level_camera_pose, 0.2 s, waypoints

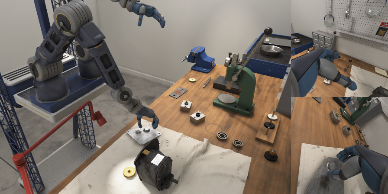R 0 662 806, 0 100 0, 98 0 18, 44, tips 13 11 104, 18 67 105, 4 68 105, -10 69 102. L 22 246 946, 20 55 -81, -97 -1 -24, 81, tips 13 10 103, 18 -89 104, 3 -89 105, -11 -90 102. Camera 704, -1 54 84, 100 1 0
R500666452500600500598500518044t500500500i500500500m500500500r500500500 L506561486520555419403499476081t500500500i500500500m500500500r500500500

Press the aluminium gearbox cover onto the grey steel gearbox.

R500667451500600500599500511032t500505500i500497500m500498500r500496500 L506561486520555419403500476081
